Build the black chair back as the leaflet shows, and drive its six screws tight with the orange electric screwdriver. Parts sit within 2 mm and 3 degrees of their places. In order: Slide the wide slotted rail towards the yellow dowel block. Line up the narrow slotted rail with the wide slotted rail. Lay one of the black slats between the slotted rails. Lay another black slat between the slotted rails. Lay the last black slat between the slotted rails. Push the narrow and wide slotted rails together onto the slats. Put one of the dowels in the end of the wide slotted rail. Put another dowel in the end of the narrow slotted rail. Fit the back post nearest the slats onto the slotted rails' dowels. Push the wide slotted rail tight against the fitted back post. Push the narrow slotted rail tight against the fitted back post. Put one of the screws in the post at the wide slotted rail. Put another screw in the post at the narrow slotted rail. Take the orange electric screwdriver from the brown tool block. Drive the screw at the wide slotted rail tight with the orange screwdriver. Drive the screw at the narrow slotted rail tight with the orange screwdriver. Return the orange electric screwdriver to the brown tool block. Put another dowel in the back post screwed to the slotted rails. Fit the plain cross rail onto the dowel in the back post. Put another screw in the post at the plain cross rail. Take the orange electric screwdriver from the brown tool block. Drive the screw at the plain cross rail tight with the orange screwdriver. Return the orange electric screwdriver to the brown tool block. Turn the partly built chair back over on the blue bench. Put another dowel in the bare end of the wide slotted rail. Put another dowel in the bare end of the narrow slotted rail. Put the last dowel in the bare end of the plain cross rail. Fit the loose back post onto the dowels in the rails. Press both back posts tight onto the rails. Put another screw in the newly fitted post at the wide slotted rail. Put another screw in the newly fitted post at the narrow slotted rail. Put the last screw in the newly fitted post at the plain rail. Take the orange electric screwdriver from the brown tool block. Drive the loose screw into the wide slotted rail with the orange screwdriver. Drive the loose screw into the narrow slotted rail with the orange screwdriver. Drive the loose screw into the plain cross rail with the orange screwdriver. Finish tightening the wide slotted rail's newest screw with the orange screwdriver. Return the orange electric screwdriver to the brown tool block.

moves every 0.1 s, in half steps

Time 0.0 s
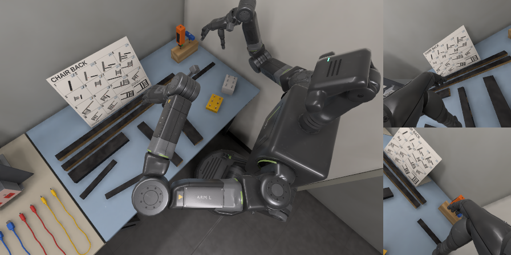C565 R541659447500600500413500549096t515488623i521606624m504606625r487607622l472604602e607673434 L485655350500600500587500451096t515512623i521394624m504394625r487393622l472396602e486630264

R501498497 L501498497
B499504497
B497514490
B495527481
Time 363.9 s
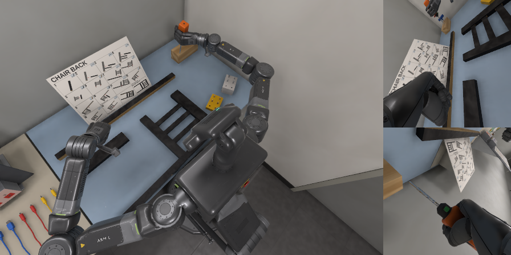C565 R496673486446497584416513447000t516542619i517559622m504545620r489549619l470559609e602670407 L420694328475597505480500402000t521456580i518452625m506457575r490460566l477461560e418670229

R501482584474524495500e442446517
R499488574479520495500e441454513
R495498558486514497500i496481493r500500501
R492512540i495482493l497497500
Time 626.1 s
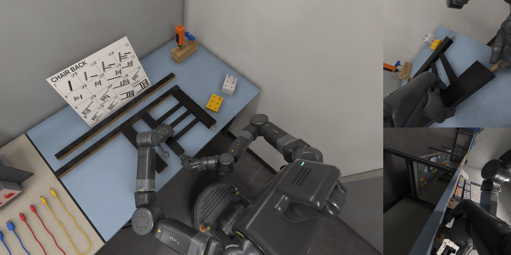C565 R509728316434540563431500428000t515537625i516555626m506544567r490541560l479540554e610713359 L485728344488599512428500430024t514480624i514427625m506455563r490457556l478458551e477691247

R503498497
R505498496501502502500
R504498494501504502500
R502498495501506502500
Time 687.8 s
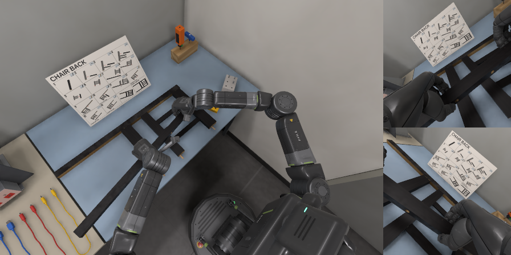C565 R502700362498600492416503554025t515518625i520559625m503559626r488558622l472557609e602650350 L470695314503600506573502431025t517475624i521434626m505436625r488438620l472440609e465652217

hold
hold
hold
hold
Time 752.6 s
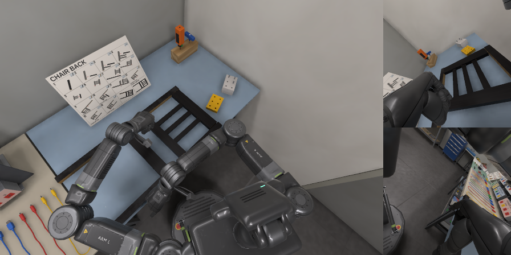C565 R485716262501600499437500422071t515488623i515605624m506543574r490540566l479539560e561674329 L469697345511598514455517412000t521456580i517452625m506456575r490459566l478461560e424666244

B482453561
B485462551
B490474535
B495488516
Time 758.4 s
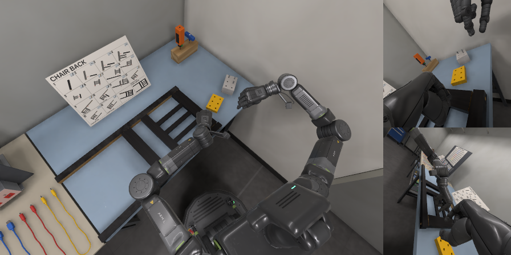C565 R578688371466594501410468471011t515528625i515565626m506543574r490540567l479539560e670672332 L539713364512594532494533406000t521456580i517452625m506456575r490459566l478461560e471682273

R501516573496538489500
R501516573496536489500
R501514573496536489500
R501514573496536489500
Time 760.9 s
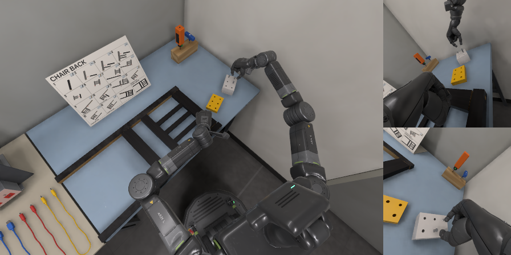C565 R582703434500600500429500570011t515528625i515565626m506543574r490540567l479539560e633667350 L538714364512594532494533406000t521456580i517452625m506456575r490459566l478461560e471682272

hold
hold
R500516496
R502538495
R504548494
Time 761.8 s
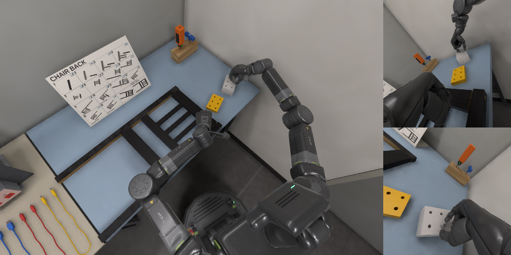C565 R583715434500600500429500570011t515528625i515565626m506543574r490540567l479539560e635673349 L538713364512594532494533406000t521456580i517452625m506456575r490459566l478461560e471682272

R499502496
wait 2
R499500496
R499502496
Ri500501499
Rt500504500i501496500
R499502496t500506500i501495500
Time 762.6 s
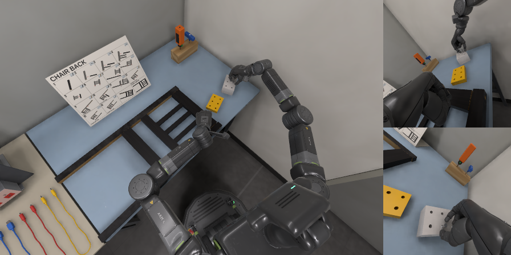C565 R583716434500600500429500570010t515529625i515564625m506543574r490540567l479539560e635673349 L538713364512594532494533406000t521456580i517452625m506456575r490459566l478461560e471682272

Ri500496500
Rt500507500i500494500
Rt500507499i500495500
Rt500507499i500495500
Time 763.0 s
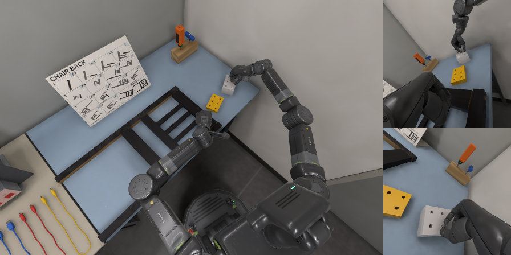C565 R583715434500600500429500570002t515533625i516558626m506543574r490540567l479539560e635673349 L538713364512594532494533406000t521456580i517452625m506456575r490459566l478461560e471682272

Rt501508499i501494500
Ri501494500
Rt501503499i501497499r500500499
Rt501507497i501493497m500500498r500500498l500500498
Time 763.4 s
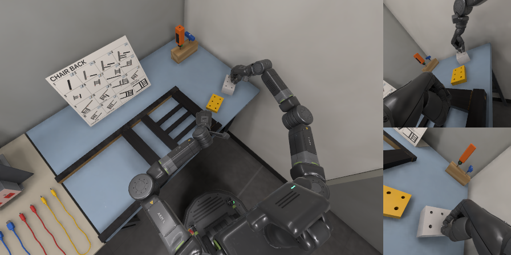C565 R582715434500600500429500570000t515537625i516555626m506543574r490540566l479539560e635673349 L538713364512594532494533406000t521456580i517452625m506456575r490459566l478461560e471682272

Rt501509496i501491496m500500497r500500497l501500497
Rt501509497m500500497r500500497
Rt501510497m500500497r500500497l501500497
Rm500500497r500500497
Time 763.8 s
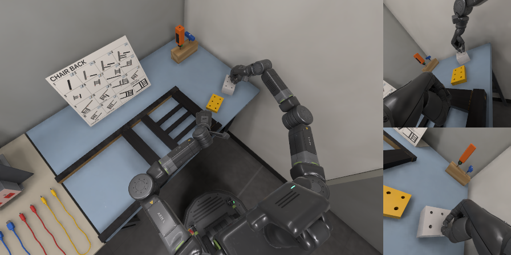C565 R582716434500600501429499570000t515537624i516554625m506543571r490540563l479539557e635674349 L538713364512594532494533406000t521456580i517452625m506456575r490459566l478461560e471682272

hold
R500500496m500500497r500500497l500500498 L499500498
R500488496 L497510499
R500476496m500500497r500500497l500500498e499484503 L495518498
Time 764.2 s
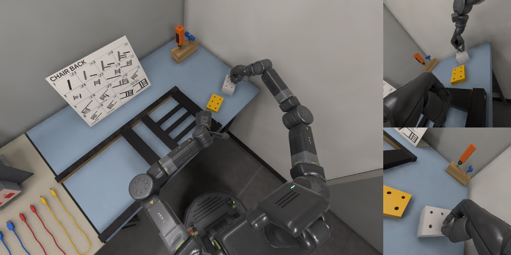C565 R582715434500600500429500570000t515538624i516554625m506544567r490540560l479540554e635673349 L538715364512594532494533406000t521456580i517452625m506456575r490459566l478461560e471683272

R499466498i501491497m500500497r500501497l500501498 L494512496501498502500
R499464498 L499502496
R500464496m500501497l500501498 L501498497500500500500
R500466496
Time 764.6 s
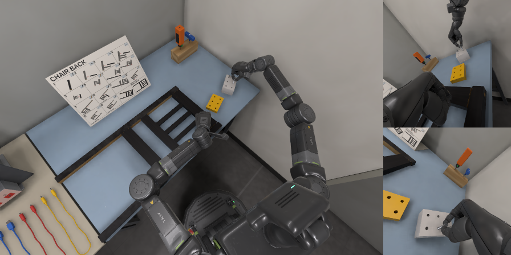C565 R582708434500600500429500570000t515538624i516554626m506544564r491541557l479541552e635670349 L538716364511594532494533406000t521456580i517452625m506456575r490459566l478461560e471684272

R499466498r499501499l500501499
R499462496
R495448493501500504500
R490434491504500511500r500502499
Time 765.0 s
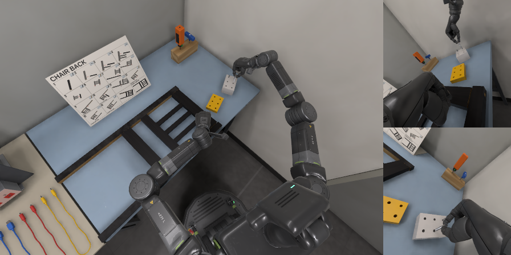C565 R582699433498600501429498570000t515538624i516554626m506545563r490541556l478542551e635667349 L538716364511594532494533406000t521456580i517452625m506456575r490459566l478461560e471684272

R482442488510500520500
R476464482514502529500
R471480481516502535500
R470482480517502536500e553528481
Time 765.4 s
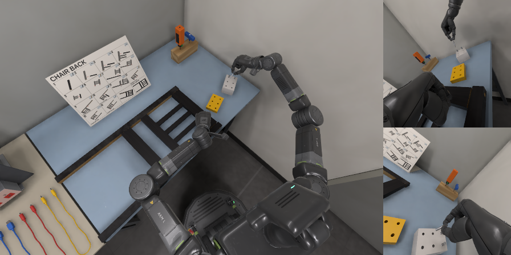C565 R576692431477597512433476570000t515538624i516554626m506545563r490543556l478542551e644669347 L538716364511594532494533406000t521456580i517452625m506456575r490459566l478461560e471684272

R470484480517502536500e546524482
R470486478516502535500 L499498496
R468486480516502535500
R468486480517502536500
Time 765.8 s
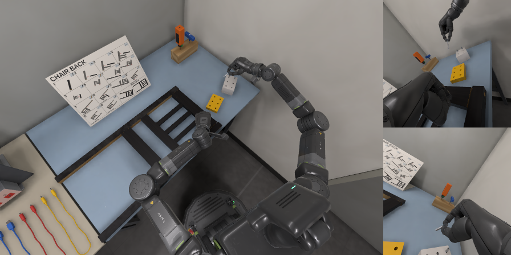C565 R568689428455586524443452566000t515538624i516554626m506545563r490543556l478542551e652674343 L538716364511594532494533406000t521456580i517452625m506456575r490459566l478461560e471684272

R470488480518502536500
R470488480518504534500
R471490475518502534500
R470492473518502534500
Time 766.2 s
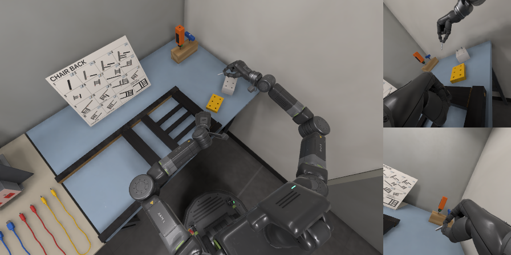C565 R562687424436568535458431559000t515538624i516554626m506545563r490543556l478542551e657681340 L538716364511594532494533406000t521456580i517452625m506456575r490459566l478461560e471684272

R471496471518502534500
R471496464520502535500
R473500455521502532500e476618467
R479510446521504532500
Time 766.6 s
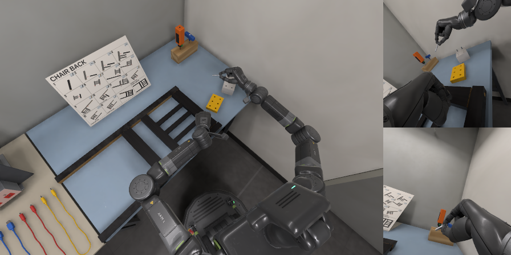C565 R555686417423546544478415548000t515538624i516554626m506545563r490543556l478542551e656696335 L538717364511594532494533406000t521456580i517452625m506456575r490459566l478461560e471684272

R492520432524506527500
R504530417526506522500
R518540405525506514500
R525546402523508508500
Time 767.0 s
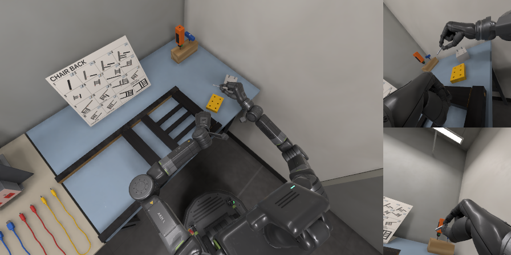C565 R557692401420526554492406533000t515538624i516554626m506545563r490543556l478542551e653720319 L538716364511594532494533406000t521456580i517452625m506456575r490459566l478461560e471684272

R529548400520508503500
R527550401520506501500
R528548403520506501500e534528411
R527550401520506501500e534520411
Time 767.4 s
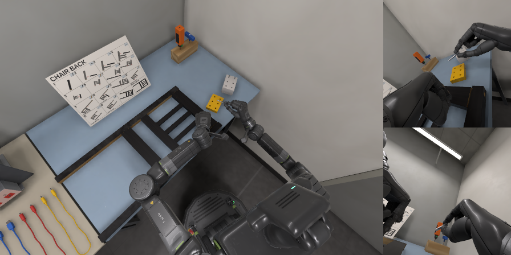C565 R563701383423518561494403521000t515538624i516554626m506545563r490543556l478542551e659729298 L538716364511594532494533406000t521456580i517452625m506456575r490459566l478461560e471684272

R527550401522506500500e534510413
R528550403522506500500e535502419
R527552401520506501500e534496422
R527552401520506501500
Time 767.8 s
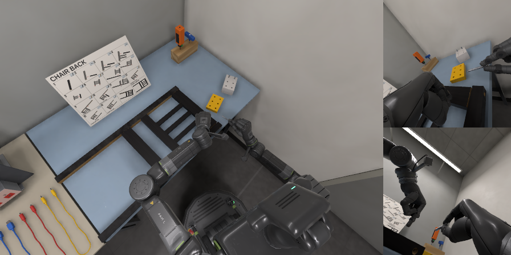C565 R570713360426507567495400505000t515538624i516554626m506545563r490543556l478542551e665731280 L538716364511594532494533406000t521456580i517452625m506456575r490459566l478461560e471684272

R524548409520506501500t502508498i502490497
R521550418517504500500
R508546450511502500500
R494544481
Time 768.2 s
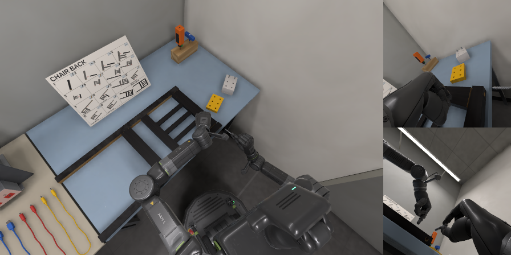C565 R574722347428500570496400495000t515537625i517554626m506545563r490543556l478542551e668729268 L538716364511594532494533406000t521456580i517452625m506456575r490459566l478461560e471684272

R486540501502500499500
R486532508
R491518506
hold
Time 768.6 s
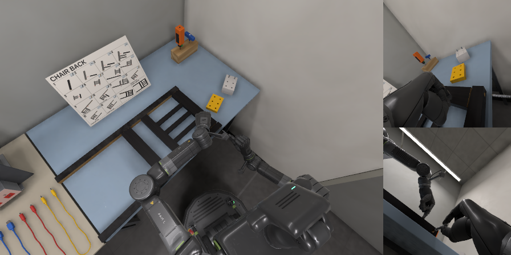C565 R572728348428499570496400495000t515537625i517554626m506545563r490543556l478542551e665732270 L538717364511594532494533406000t521456580i517452625m506456575r490459566l478461560e471684272

hold
hold
R494500500503502501500 L499516498
R487502505503504503500 L499532498
R483504507504504505500 L499536498
